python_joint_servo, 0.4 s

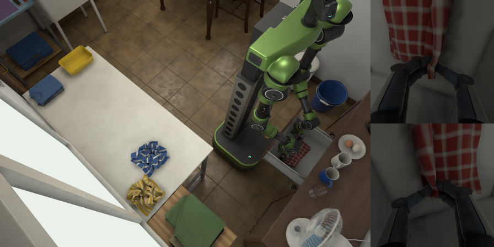R joints -23 -4 65 11 -82 17, 342 -94 32, 28 7 -96, 96 2 28, 0, tips 0 -7 142, 12 7 144, -12 7 144. L joints -23 -5 66 13 -81 17, 337 92 32, 28 -8 -96, -96 -2 -28, 0, tips 0 8 142, 12 -9 144, -12 -8 144. Torso joints 676. Base. Camera 238 -958 1827, -31 29 -91, 73 68 -3
right.servo_j([-0.403, -0.077, 1.139, 0.198, -1.433, 0.293])
right.gripper.move(0.000)
right.move_thumb(0.000, -0.007, 0.142)
right.move_index(0.012, 0.007, 0.144)
right.move_middle(-0.012, 0.007, 0.144)
left.servo_j([-0.397, -0.094, 1.154, 0.231, -1.421, 0.302])
left.gripper.move(0.000)
left.move_thumb(0.000, 0.008, 0.142)
left.move_index(0.012, -0.009, 0.144)
left.move_middle(-0.012, -0.008, 0.144)
torso.move(0.676)
base.move(0.000, 0.000, 0.000)

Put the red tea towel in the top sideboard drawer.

right.servo_j([-0.402, -0.064, 1.120, 0.197, -1.443, 0.288])
right.move_thumb(0.000, 0.010, 0.132)
right.move_index(0.012, -0.007, 0.138)
right.move_middle(-0.012, -0.007, 0.138)
left.servo_j([-0.393, -0.080, 1.134, 0.233, -1.429, 0.296])
left.move_thumb(0.000, -0.010, 0.132)
left.move_index(0.012, 0.004, 0.138)
left.move_middle(-0.012, 0.006, 0.138)
